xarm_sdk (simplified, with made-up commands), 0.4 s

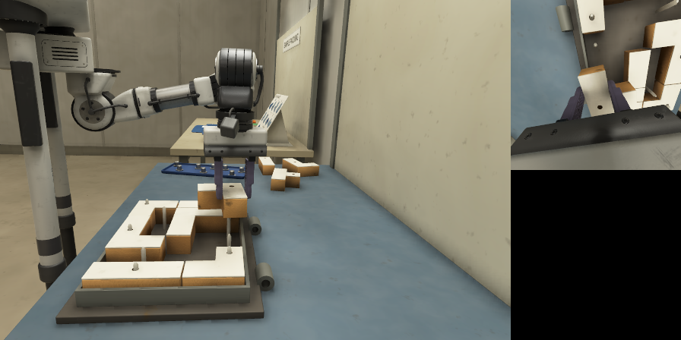R 463 -454 119, 0 0 -100, -97 25 0, 43. Base. Camera 243 -1010 316, 42 87 -25, 91 -42 3
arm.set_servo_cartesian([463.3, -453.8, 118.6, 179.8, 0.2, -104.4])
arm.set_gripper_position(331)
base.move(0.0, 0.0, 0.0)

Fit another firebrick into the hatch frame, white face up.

arm.set_servo_cartesian([451.8, -462.4, 118.0, 179.8, 0.2, -109.6])
arm.set_gripper_position(254)
base.move(-0.1, -0.2, 0.0)
